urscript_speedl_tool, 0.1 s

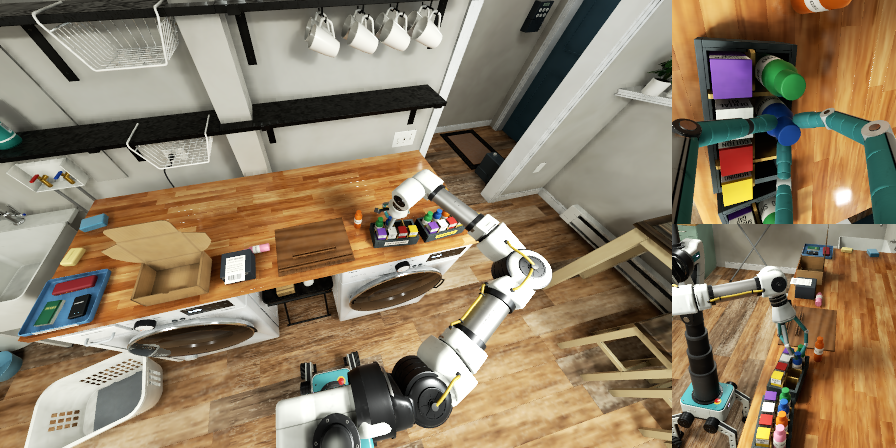R 239 790 610, 5 93 37, 34 -36 87, 19, tips 0 -14 198, 14 8 199, -15 9 199. Camera 1935, 0 80 59, 100 0 0

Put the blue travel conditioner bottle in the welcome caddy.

speedl(in_tool([0.000, 0.000, 0.000, 0.00, 0.00, 0.00]), a=5)
rq_move(249)
set_thumb([0.000, 0.000, 0.000])
set_index([0.000, 0.000, 0.000])
set_middle([0.000, 0.000, 0.000])
